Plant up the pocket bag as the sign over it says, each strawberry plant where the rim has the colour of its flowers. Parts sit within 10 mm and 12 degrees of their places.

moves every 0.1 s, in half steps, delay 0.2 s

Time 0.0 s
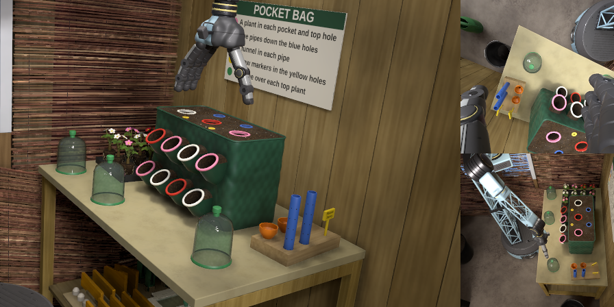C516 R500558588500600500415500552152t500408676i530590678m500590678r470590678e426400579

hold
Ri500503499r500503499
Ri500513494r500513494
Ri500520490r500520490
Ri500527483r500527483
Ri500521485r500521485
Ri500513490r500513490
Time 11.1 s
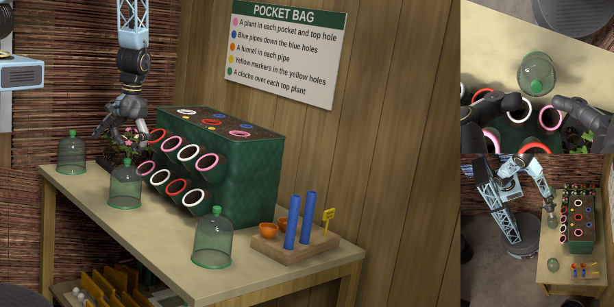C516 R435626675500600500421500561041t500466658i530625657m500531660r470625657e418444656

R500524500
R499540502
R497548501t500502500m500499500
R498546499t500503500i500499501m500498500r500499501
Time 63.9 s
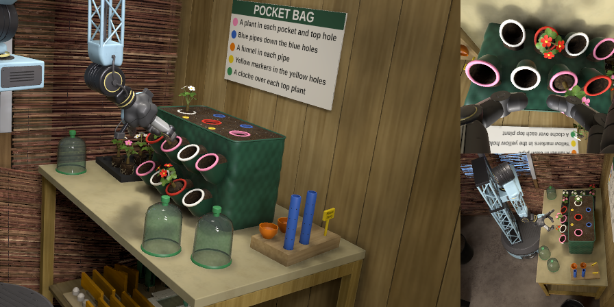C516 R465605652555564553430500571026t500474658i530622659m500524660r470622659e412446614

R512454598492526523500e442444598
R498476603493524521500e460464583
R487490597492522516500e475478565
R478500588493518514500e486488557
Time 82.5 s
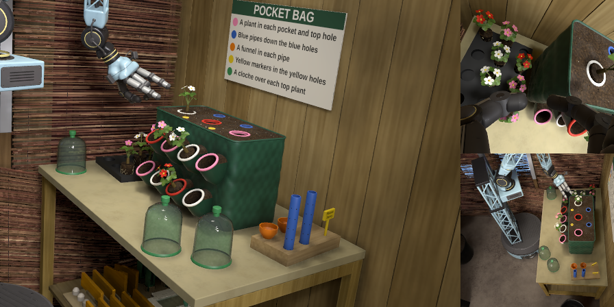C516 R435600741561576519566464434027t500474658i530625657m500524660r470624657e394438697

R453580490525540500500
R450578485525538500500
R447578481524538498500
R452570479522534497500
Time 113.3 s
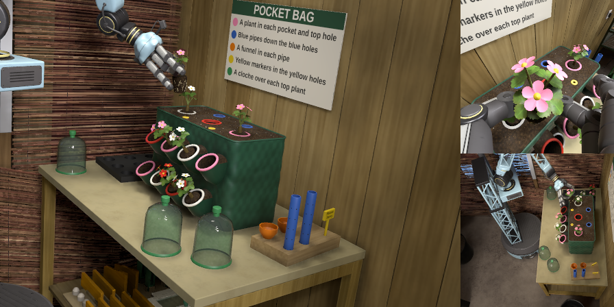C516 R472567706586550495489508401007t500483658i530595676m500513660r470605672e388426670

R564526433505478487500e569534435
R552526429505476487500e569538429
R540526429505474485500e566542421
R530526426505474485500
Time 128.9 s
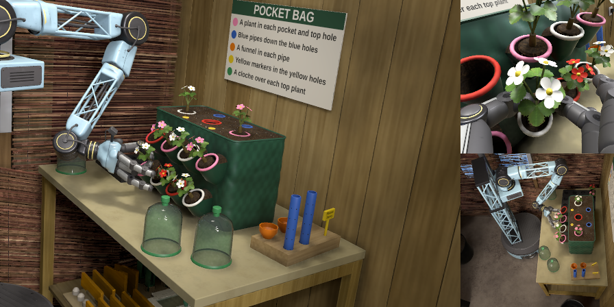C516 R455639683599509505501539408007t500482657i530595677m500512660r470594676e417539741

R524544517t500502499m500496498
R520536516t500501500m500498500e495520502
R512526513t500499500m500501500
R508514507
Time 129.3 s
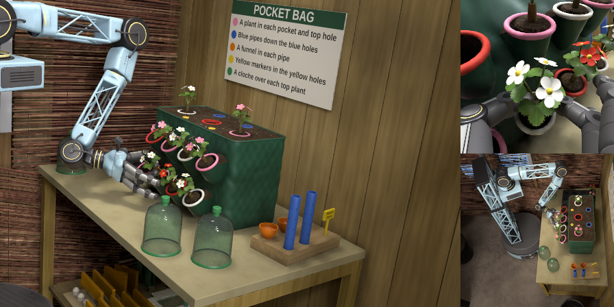C516 R459647686599509505501539408007t500482657i530597676m500513660r470594676e418544741

Rt500499500m500501499
Rt500498500
Rt500496500i500502499m500503500r500502499
Rt500493500i500511494m500509500r500511495
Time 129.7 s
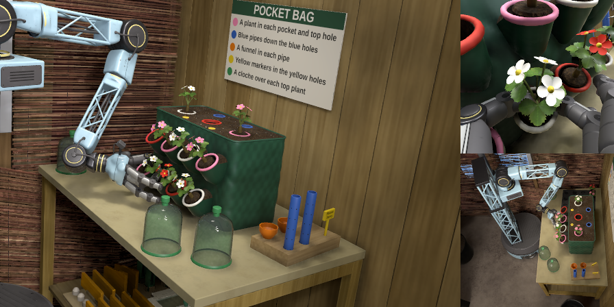C516 R461649688599509505501539408010t500481658i530595676m500514660r470594676e417546741

Ri500517491r500520489
Ri500521486
Ri500514490r500515490
Ri500510492r500511492
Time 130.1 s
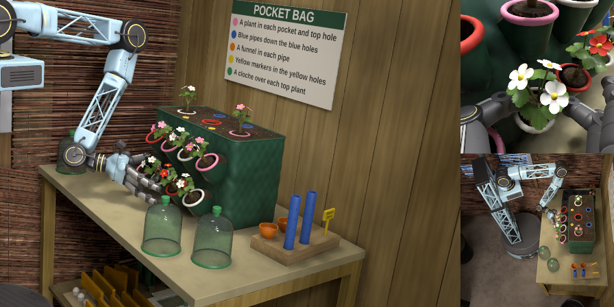C516 R461649688599509506501539408024t500475658i530609669m500522660r470609669e417545741

Ri500508494r500509493
hold
R496502501i500503497r500503497
R482506502
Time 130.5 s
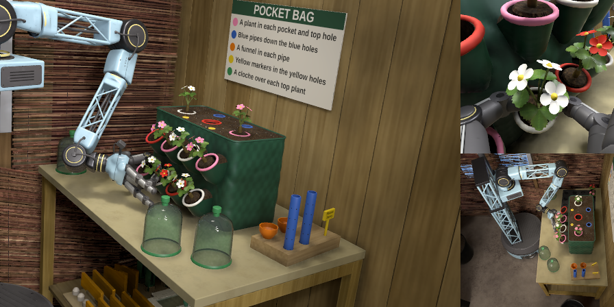C516 R461649688599509506501539408026t500474657i530623659m500523660r470622659e417545741

R469512504
R452512504e472530520
R441510505e440536543
R439500506497500501500e438524544
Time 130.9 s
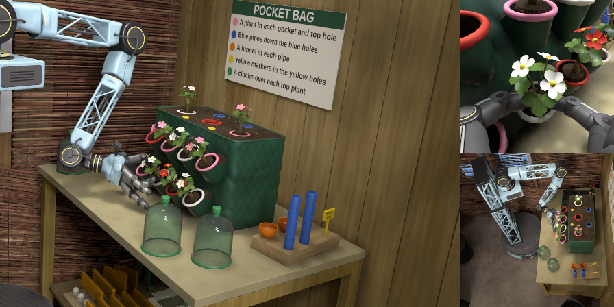C516 R456651688599509505501539408026t500474658i530624657m500523660r470624657e416547742

R441486511492500504500e440498543
R450474527482500509500e444456544
R457462551472498513500e440418545
R469454563467496516500
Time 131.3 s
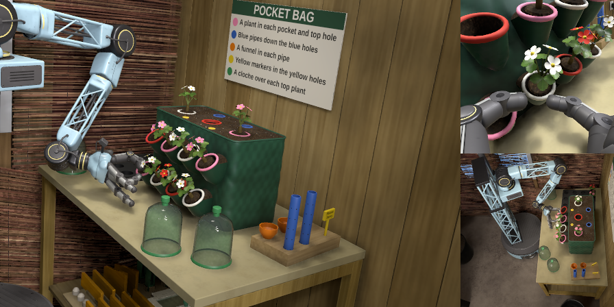C516 R444650690599512506501536407026t500474658i530624657m500523660r470624657e405551750

R481452565466494518500
R489452566464492519500
R491450567464488519500
R495450564464486517500
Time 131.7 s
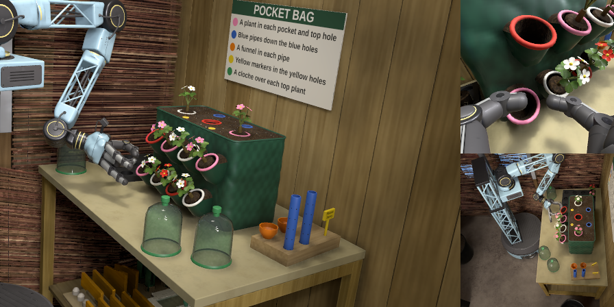C516 R439641702597524505502513401026t500474658i530624657m500523660r470624657e394531758

R496450564466484518500
R496450564466482520500
R498450565464480519500
R499450563462476518500
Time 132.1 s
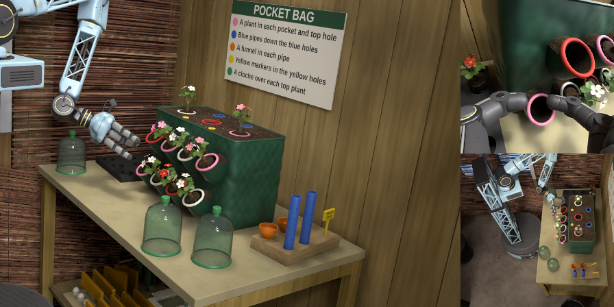C516 R438632716592538507512489401026t500474658i530624657m500523660r470624657e385503758

R500452561462474518500
R499452557462470518500
R499452551460466518500
R499452544460464518500
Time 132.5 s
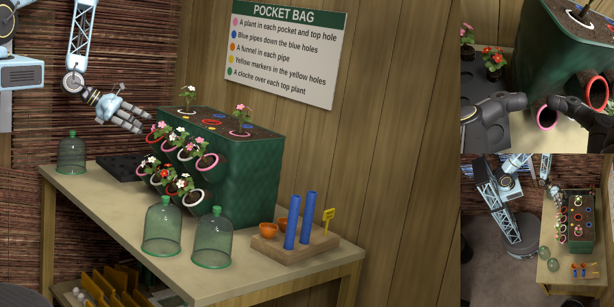C516 R437622729585552510531466411026t500474658i530624657m500523660r470624657e375477751

R498456535460460518500
R496460530461458516500
R497470527461456516500
R501478528461454514500
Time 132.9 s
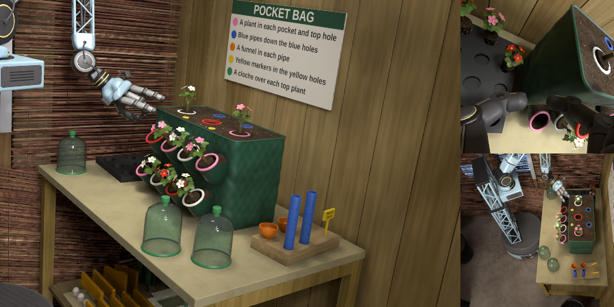C516 R437613737574565514557449436026t500474658i530624657m500523660r470624657e367456739

R506490525464452513500e488468468
R508498524464450513500
R512504525466448511500
R514508526467448510500
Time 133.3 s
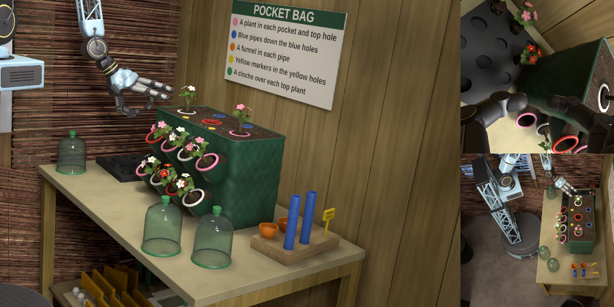C516 R437610743562576518578443473026t500474658i530624657m500523660r470624657e363446731

R517512523470448508500
R517512523470446508500
R518512521472446507500
R520512522474444508500
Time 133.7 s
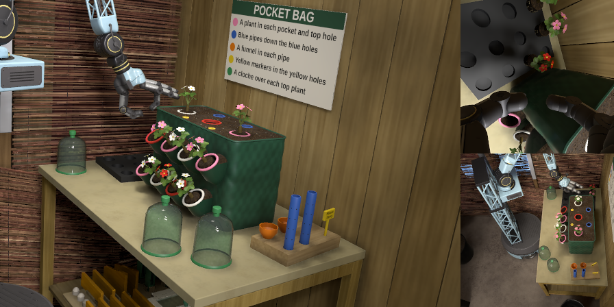C516 R439612748549585520583448517026t500474658i530624657m500523660r470624657e365445728

R520514522474444508500
R520512522475444506500
R520514522475444504500
R520514522477444505500
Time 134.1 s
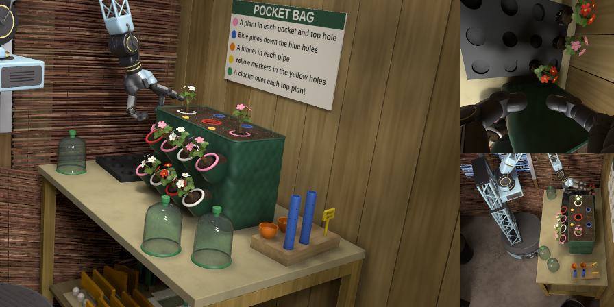C516 R443615752537591519570459558026t500474658i530624657m500523660r470624657e375445723

R520516522477444505500
R520514522479442505500
R518514521479442505500
R518514521479442505500
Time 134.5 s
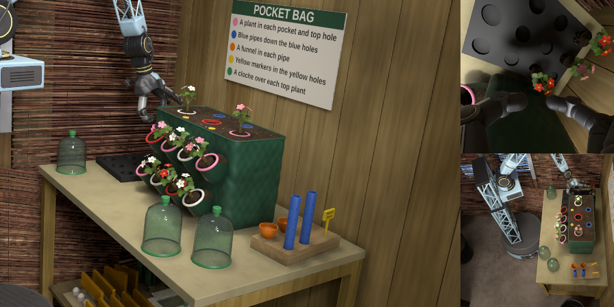C516 R447618757527595516541474587026t500474658i530624657m500523660r470624657e387447718

R518516521479442505500
R520516522481442506500
R520516522481442506500
R520516522481442506500
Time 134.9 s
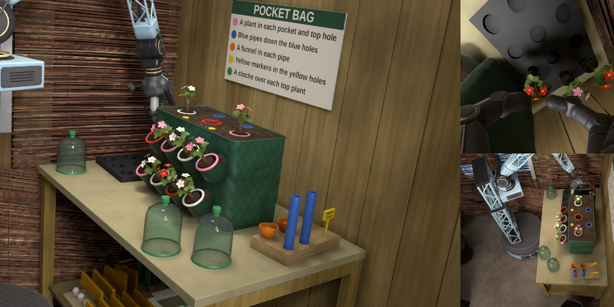C516 R450621761518598510502489599026t500474658i530624657m500523660r470624657e403452709

R517516523482442504500
R518516521482442504500
R518516521481442506500
R520516522480442508500
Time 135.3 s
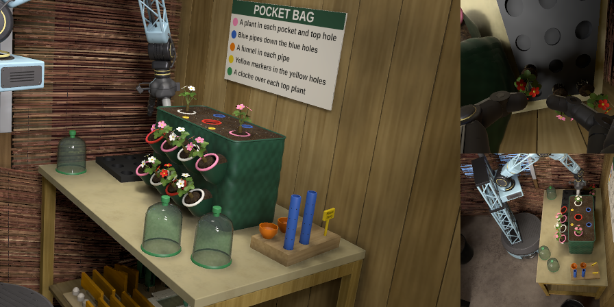C516 R454624765512599503466501594026t500474658i530624657m500523660r470624657e416460704

R520518522482442509500
R521516520482440509500
R521516520482442509500
R520518522480442508500
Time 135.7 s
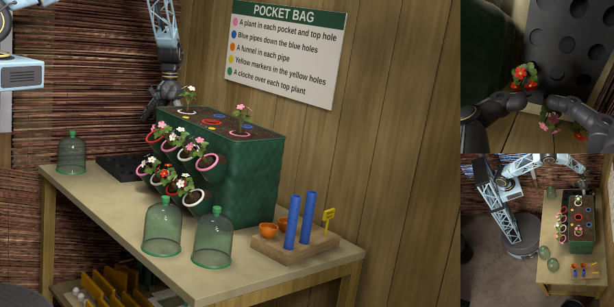C516 R458628769506600492427510567026t500474658i530624657m500523660r470624657e425471703

R520518522480442510500
R521518520480442510500
R521518520480444510500e516562527
R519520517479446512500
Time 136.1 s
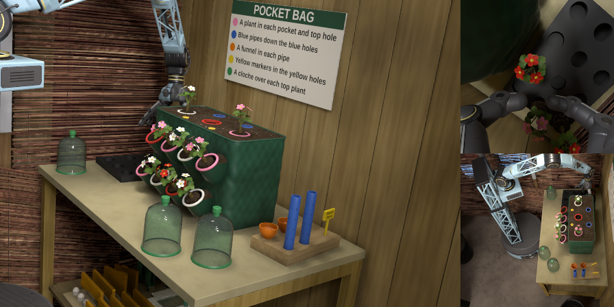C516 R463631773505598481405510530026t500474658i530624657m500523660r470624657e431483706

R518520515481452510500
R516518510484462509500
R509514505489474507500
R506510502492484504500
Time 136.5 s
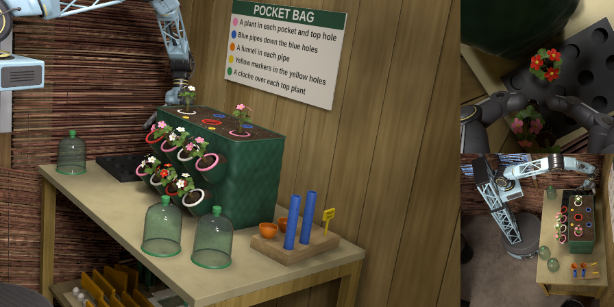C516 R466635776505595471400504497026t500474658i530624657m500523660r470624657e433495712

R504506499497492501500
hold
hold
hold
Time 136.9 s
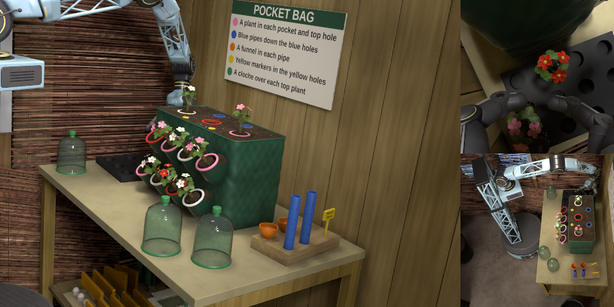C516 R468637776506594466402500482026t500474658i530624657m500523660r470624657e433500714

R497512501
R497528501
R498552499
R499566497
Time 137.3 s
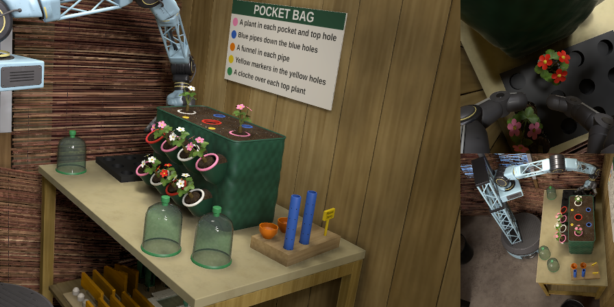C516 R468637776506594466402500483026t500474658i530624657m500523660r470624657e434500715

R493568489
R485560478
R479544459e510506489
R479528446t500502500m500499500e512488477
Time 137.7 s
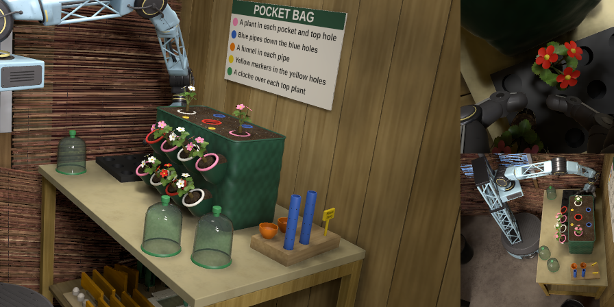C516 R467651775506594466401500483026t500474658i530624657m500523660r470624657e434508717

R486514449i500500501m500498500r500499501e511480474
R493506459t500503499i500495504m500496498r500495504e510484478
R498502470t500502500i500501500m500498500r500501500
R500500477t500500501i500501499r500501499
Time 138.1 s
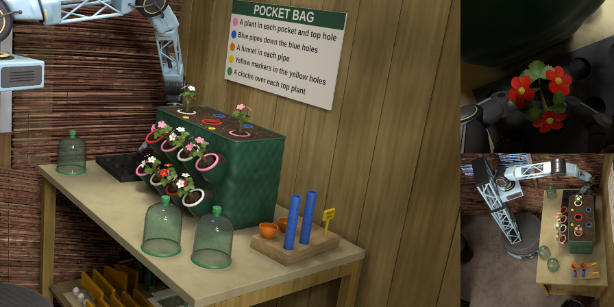C516 R463657765506594466402500483024t500475657i530624657m500522660r470624657e436507714

R501500485t500501500i500499501m500497500r500498502
Rt500502500i500501499m500498501r500501499
Rt500501500i500501500m500499500r500501499
Rt500503499i500496504m500496499r500496503
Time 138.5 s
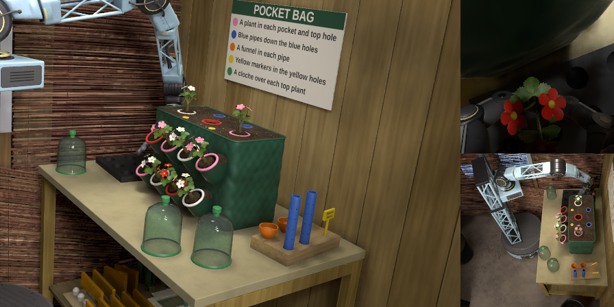C516 R463657761506594466402500483020t500476658i530623658m500519659r470622659e437505711

Rt500502500i500500499m500498500r500501499
Rt500505500i500501499m500496501
Rm500496501
Rt500504500m500495500
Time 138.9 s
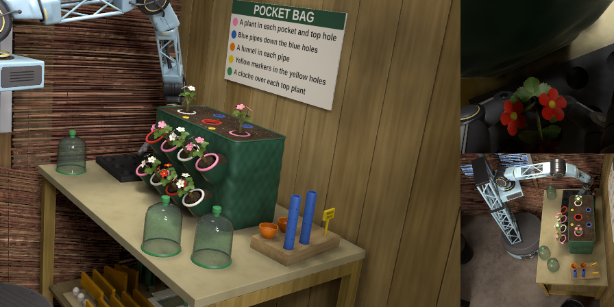C516 R463657761506594466402500483015t500479658i530621660m500517659r470622659e437505711

Rt500504500m500495500
Rt500500499i500502498m500498499r500500501
Rt500501498i500498501m500496497r500495504
Rt500502498i500493506m500495496r500493506
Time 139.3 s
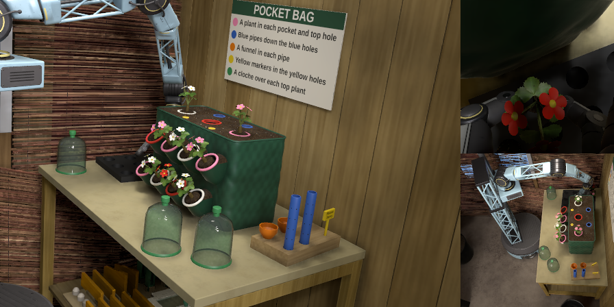C516 R463657761506594466402500483008t500482658i530623659m500513661r470624657e437505711

Rt500504498i500492507m500494497r500492506
Ri500493505r500492506
Ri500494504r500492506
Rt500503499i500494504r500492505
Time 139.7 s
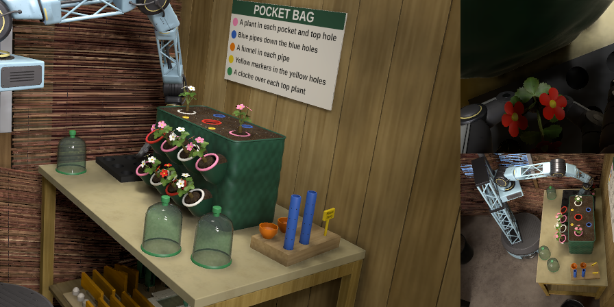C516 R463657761506594466402500483007t500482657i530615665m500513660r470618662e437505711

R500490500i500493504r500492505
R500476500r500492505
R496458499i500495503r500492505
R486440497503502499500i500495503r500492504
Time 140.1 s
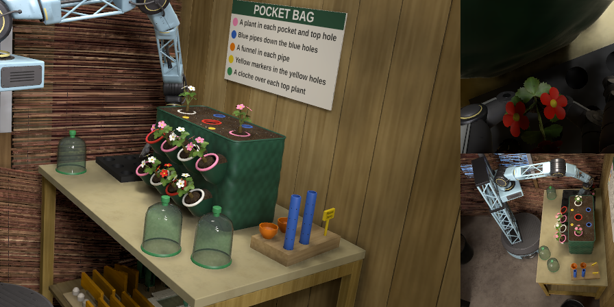C516 R463656761506594466402500483007t500482657i530606671m500513660r470607670e437505711

R471422492504506499500i500495502r500492504
R455408484509512499500e486408457
R446402473513516500500
R444402461515518499500i500496502r500498501
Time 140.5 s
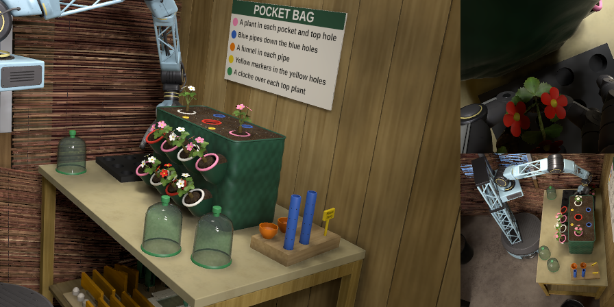C516 R459643760506595468401501485007t500482657i530599675m500513660r470597675e435494708

R444402455515520499500
R446404449515522499500
R450408444516524497500
R454410439516524497500
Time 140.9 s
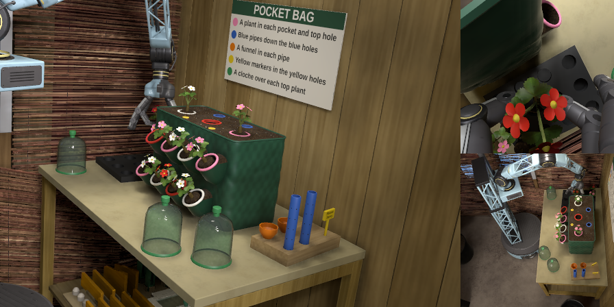C516 R449626754505597477400504496007t500482657i530596676m500513660r470595676e429471696

R456416433517524495500e440400417
R463424425517524493500
R474442412516524491500
R488460402514524490500
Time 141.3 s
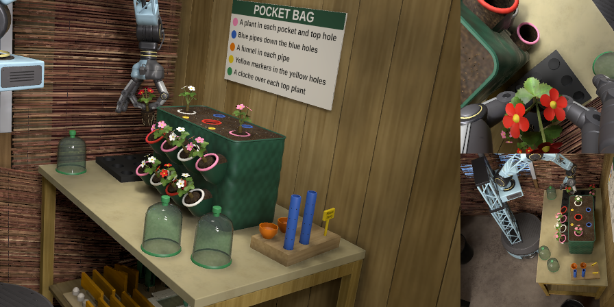C516 R438606741506599489402508516007t500482657i530595677m500513660r470595676e417449681

R502480392513524488500
R512494388514524486500
R516502395512522485500
R515504414509516486500
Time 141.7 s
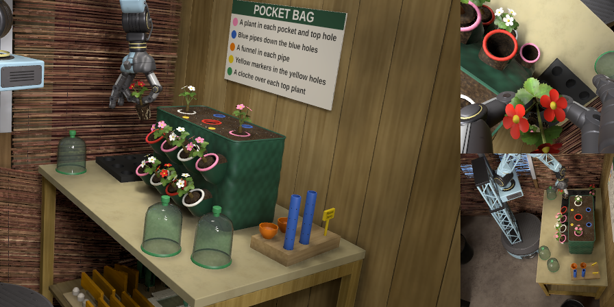C516 R436599721514599498407514533007t500482657i530595677m500513660r470595676e402433668

R517508428508514488500
R515508440506512489500e467488527
R511506457503508492500e475494529
R507504475502504494500e484498526
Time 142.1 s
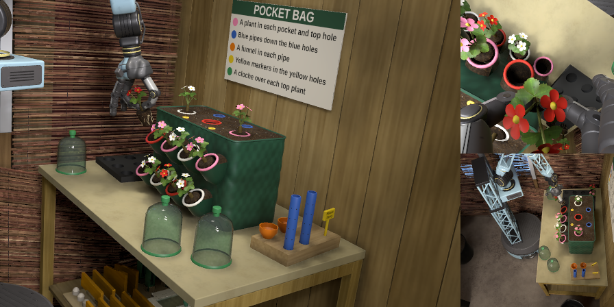C516 R439600703523597504413519546007t500482657i530595677m500513660r470595676e392427667

R507504481502504494500e495500515
R507506479e501502503
R506506477501504496500e512504485
R507506479501504496500e519504471
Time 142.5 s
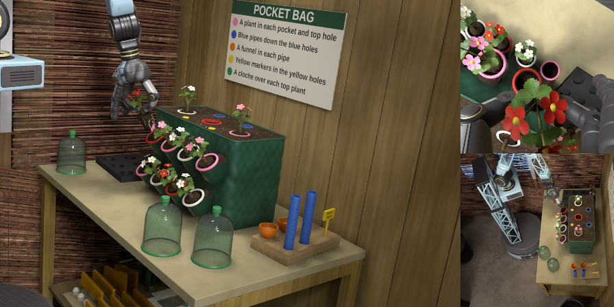C516 R441601698527596505415521549007t500482657i530595677m500513660r470595676e388426672

R507508479502504494500e527506459
R510510478504504495500e531510454
R507508486e523508464
Re511504481
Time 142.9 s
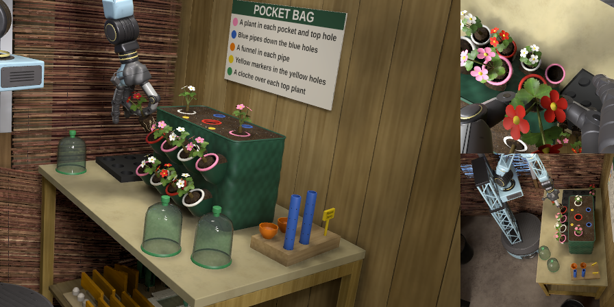C516 R442603693530595505418524551007t500482657i530595677m500513660r470595676e392427667

hold
hold
R504506499503498499500
R508514503504498499500
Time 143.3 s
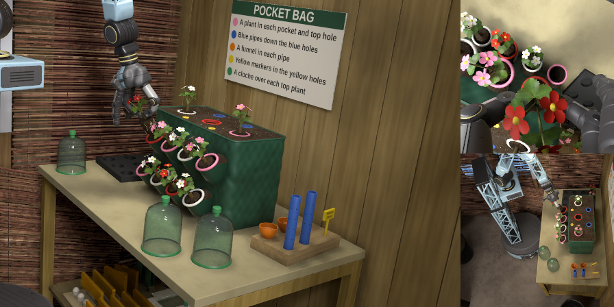C516 R443603692531595506418524552007t500482657i530595677m500513660r470595676e395428662

R511520506504498499500
R513524511
R514528514
R518534515
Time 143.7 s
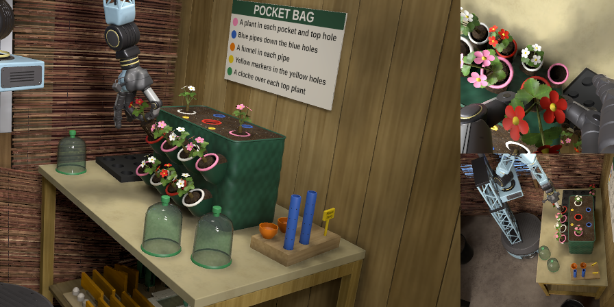C516 R445606693531595508418523552007t500482657i530595677m500513660r470595676e400431658

R522540516502500501500
R524542517t500502499m500496498
R520536516t500501500m500499500e542536506
R514524514t500499500m500501500
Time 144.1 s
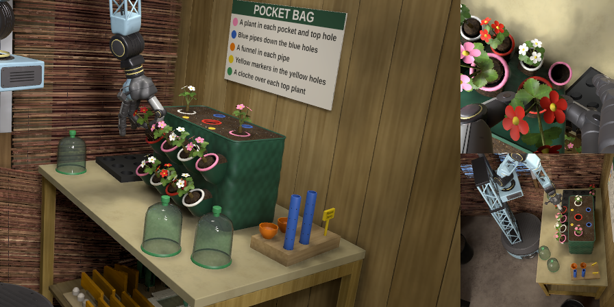C516 R448613696531595508417522552007t500482657i530595677m500513660r470595676e409437658

R508512507
hold
Rt500498500m500501500
Rt500496500m500503500
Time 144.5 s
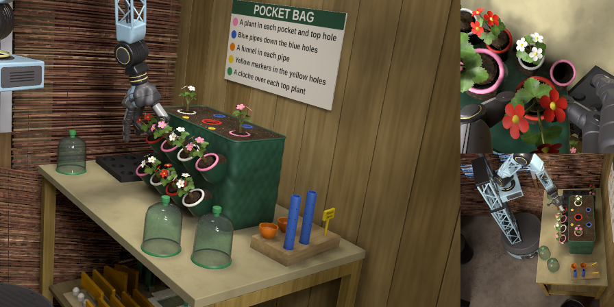C516 R452618698531595509417522552009t500481658i530595677m500514660r470595676e416443659

Rt500493500i500510495m500509500r500510495
Rt500493500i500517491m500509499r500519490
Rt500496500i500520487m500506500r500519488
Ri500518487r500514490
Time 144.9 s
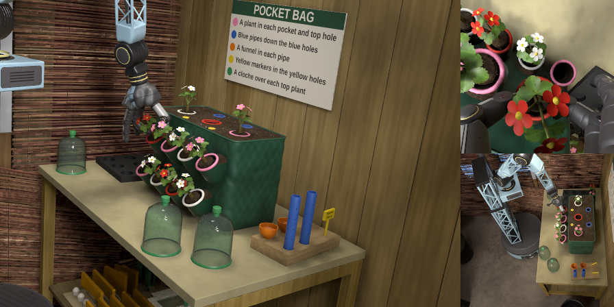C516 R452619698531595509417522552020t500477657i530600674m500520660r470601674e416443659

Ri500513490
Ri500508493r500507494
R499498502i500504496
R501494504
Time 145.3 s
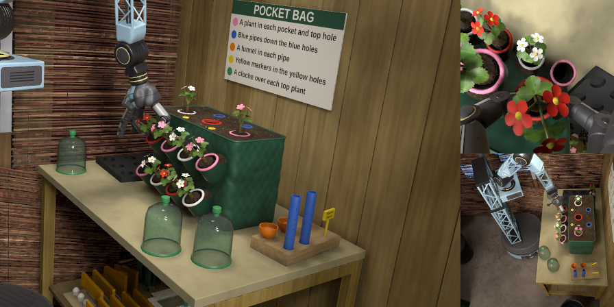C516 R452619698531595509417522552026t500474657i530620661m500523660r470613667e416443659

R505488515i500502499r500506495
R512478525
R515466535
R512454538r500506495
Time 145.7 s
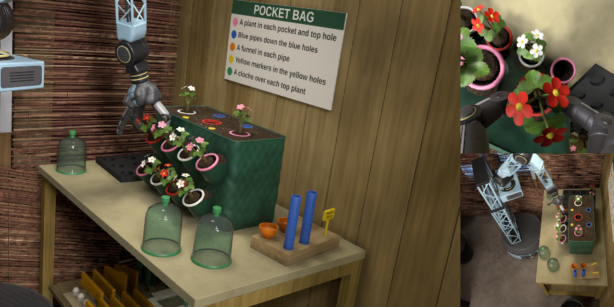C516 R452617700531595509417522552026t500474657i530625656m500523660r470615665e415442660

R501450532500504500500
R493452525501508503500e431462552
R490466522503512503500r500505496e446474538
R490478522504516506500r500505496e466486524
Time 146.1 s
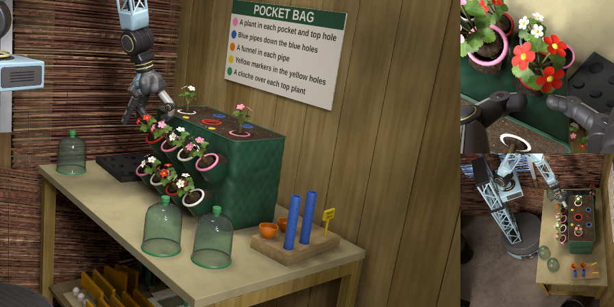C516 R454608707531595509418522553026t500474657i530625657m500523660r470618663e404435671

R488488521506518506500r500505496
R486486523506518506500r500504496
R480490527507524509500
R475498536510538514500r500503497
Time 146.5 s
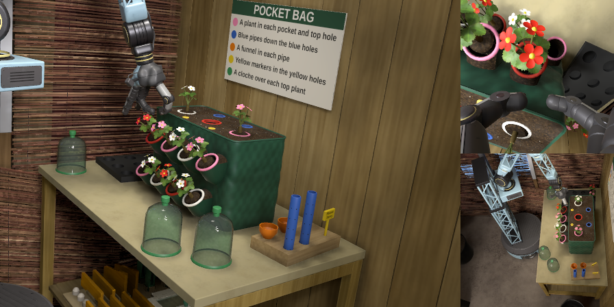C516 R452603711528595509424517563026t500474657i530625657m500523660r470623659e396432676

R471508545513548517500r500505496
R468514548515552518500
R473516548515552518500r500502498
R478518543513554517500
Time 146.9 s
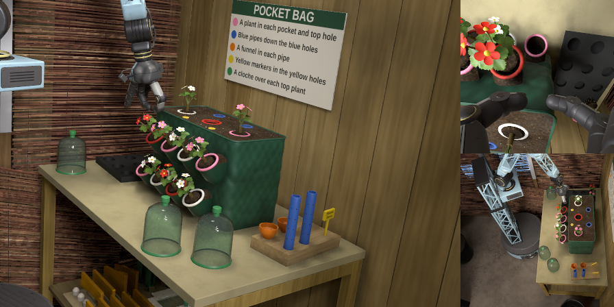C516 R447603717523597509439507579026t500474657i530625657m500523660r470623659e398432672

R483522543513554517500
R487524544513554517500
R490524545514554515500
R497522545514554515500
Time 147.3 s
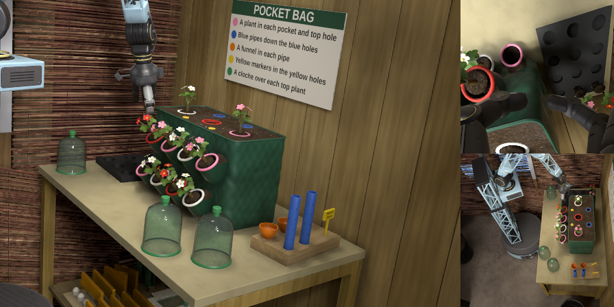C516 R442607728515598511478492597026t500474657i530625657m500523660r470625657e402436676

R500524549514552514500
R505524546514554514500
R509524548514554514500
R511522548515554512500
